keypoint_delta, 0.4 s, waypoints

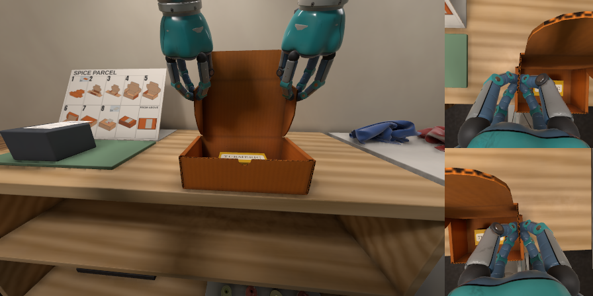R 142 -3 315, 7 87 48, 63 34 -70, 3, tips 0 -8 123, 8 0 122, 0 9 122, -8 0 121. L -54 -4 329, 3 87 50, 75 -36 56, 4, tips 0 8 121, 8 0 121, 0 -9 122, -7 0 121. Base. Camera 161, 0 33 94, 100 0 0

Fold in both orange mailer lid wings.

R564500515417501468423498495t500512493i486498491m500486492r509498495 L440500527574501453574498481t500493496i489501494m500513493r511501494 B500500500
